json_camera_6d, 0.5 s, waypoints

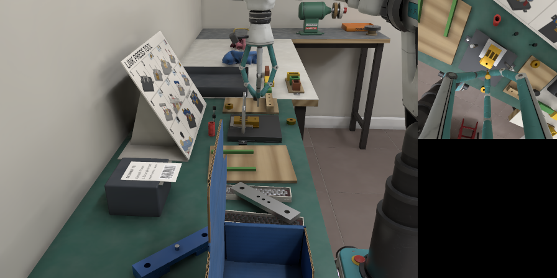R 145 -134 1117, 3 90 43, 9 -43 90, 9, tips 0 -9 198, 9 5 199, -10 6 199. Base. Camera 480, -2 -90 -43
{"arm": {"position": [0.145, -0.134, 1.117], "rotation": [-0.996, -0.011, 0.093, 0.088, -0.433, 0.897], "gripper": 0.009, "thumb": [0.000, -0.009, 0.198], "index": [0.009, 0.005, 0.199], "middle": [-0.010, 0.006, 0.199]}, "base": [0.000, 0.000, 0.000]}

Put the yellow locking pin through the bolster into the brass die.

{"arm": {"position": [0.139, -0.115, 1.120], "rotation": [-0.996, -0.016, 0.091, 0.089, -0.430, 0.899], "gripper": 0.000, "thumb": [0.000, 0.002, 0.194], "index": [-0.008, -0.003, 0.191], "middle": [0.006, -0.002, 0.192]}, "base": [0.000, 0.000, 0.000]}
